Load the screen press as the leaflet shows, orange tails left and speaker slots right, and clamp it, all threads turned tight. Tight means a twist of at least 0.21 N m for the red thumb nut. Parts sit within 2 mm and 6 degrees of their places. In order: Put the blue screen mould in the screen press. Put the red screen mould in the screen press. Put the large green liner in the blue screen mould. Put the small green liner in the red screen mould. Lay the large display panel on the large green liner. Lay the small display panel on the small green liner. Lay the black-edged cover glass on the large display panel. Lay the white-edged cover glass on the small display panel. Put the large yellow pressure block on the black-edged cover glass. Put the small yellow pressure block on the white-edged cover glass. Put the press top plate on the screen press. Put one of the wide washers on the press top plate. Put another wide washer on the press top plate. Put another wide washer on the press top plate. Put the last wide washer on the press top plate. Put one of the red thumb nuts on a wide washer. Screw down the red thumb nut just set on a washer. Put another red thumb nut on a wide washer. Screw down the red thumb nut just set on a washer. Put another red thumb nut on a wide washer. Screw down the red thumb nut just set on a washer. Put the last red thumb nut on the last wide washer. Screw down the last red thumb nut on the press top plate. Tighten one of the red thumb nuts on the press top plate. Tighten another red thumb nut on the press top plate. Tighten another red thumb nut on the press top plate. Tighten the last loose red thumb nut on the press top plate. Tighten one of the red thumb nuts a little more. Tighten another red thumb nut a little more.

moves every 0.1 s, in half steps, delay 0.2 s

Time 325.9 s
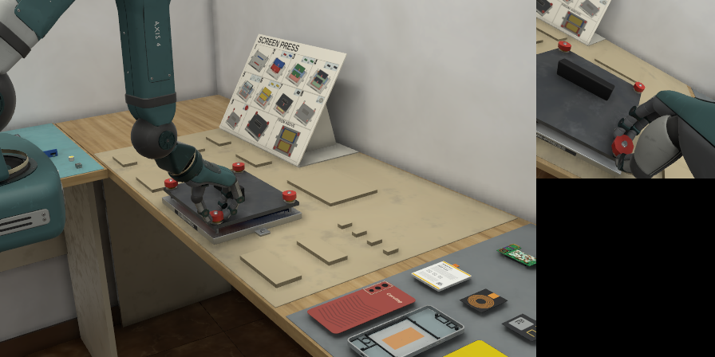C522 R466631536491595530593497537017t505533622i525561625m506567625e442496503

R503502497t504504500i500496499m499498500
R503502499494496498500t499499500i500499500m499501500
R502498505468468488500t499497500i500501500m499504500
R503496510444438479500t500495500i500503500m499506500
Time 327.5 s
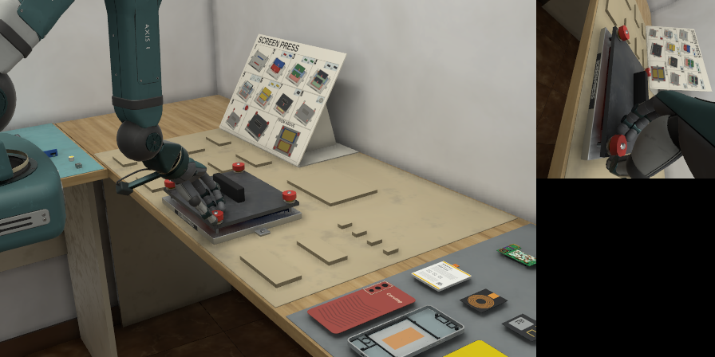C522 R466631536548587494515498599031t514524624i523569625m506570625e438496507

Ri500495500m500496500
Rt501499500i500495500m500496500
Rt501506498i500497499m500498499
Rt502519494i499492497m500493497
Rt503530489i498487495m500488494
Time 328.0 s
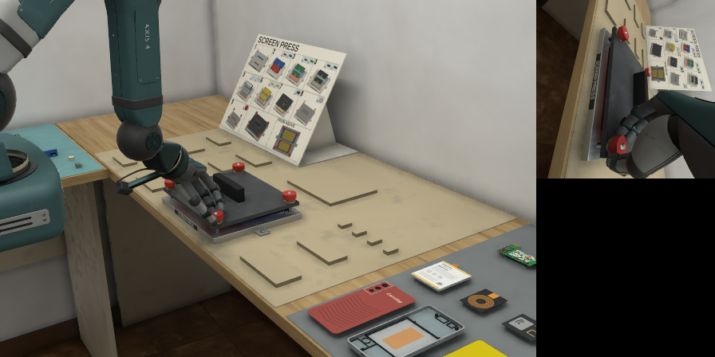C522 R466631536548587494515498599024t515526624i524565626m506565625e438496507

Rt504531488i498486495m500487494
Ri498485495
hold
R502500501502506507500
R506500500508534531500t504528489i499486495m499488495
R510498502518562554500t504526490i499487496
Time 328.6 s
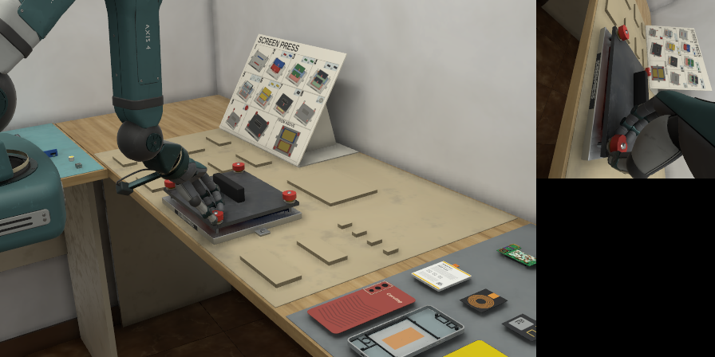C522 R466631536548588494516498599021t514529624i523564625m507565624e438496507

R513498499528578557500t505523493i498489497m499490497
R512498496534584553500t508523492
R511500493542586548500t511523492i498491497
R509502488549584540500t514522493i498493497
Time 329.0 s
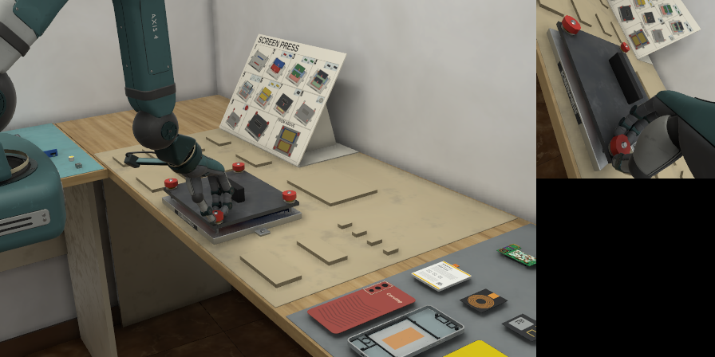C522 R466632536510599496559497580019t507530623i524562625m506565624e438493503

R506506483558582532500t513521494i499495498
R504506482563576526500t514519495m499487495
R506504485544548514500
R505504491518520504500t512513497i498493498m500490496
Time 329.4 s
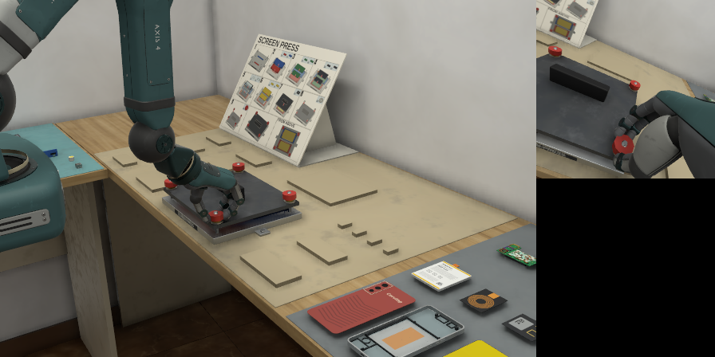C522 R466631536491593537595497530019t507531622i525562625m506568625e442495503

R503504497504504501500t504504499i499496499m500497499
R503502497t500499500i500499500m500502501
R503500497498500499500t500497500i500501500m499504501
R503500499492494497500t501496500i500503499m499506500
